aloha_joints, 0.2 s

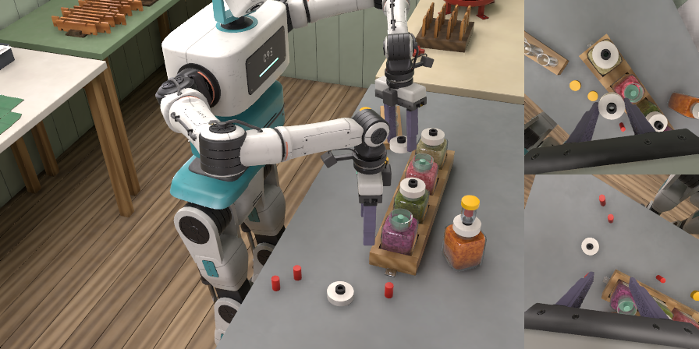R joints 105 43 -108 96 -80 81 28, 487 -219 138, 1 0 -100, -39 92 0, 82. L joints 100 33 -97 104 93 -82 135, 462 104 149, 10 -5 -99, 89 -44 11, 58. Torso joints 405. Base. Camera 825 -1224 1096, -41 68 -61, 89 46 -8
[1.742, 0.576, -1.695, 1.820, 1.623, -1.424, 2.352, 0.46, 1.841, 0.749, -1.885, 1.682, -1.391, 1.418, 0.485, 0.64, 0.405, 0.000, 0.000, 0.000]

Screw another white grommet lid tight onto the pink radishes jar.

[1.770, 0.476, -1.697, 1.683, 1.604, -1.462, 2.750, 0.38, 1.810, 0.875, -1.884, 1.724, -1.443, 1.423, -0.033, 0.64, 0.405, 0.000, 0.000, 0.000]
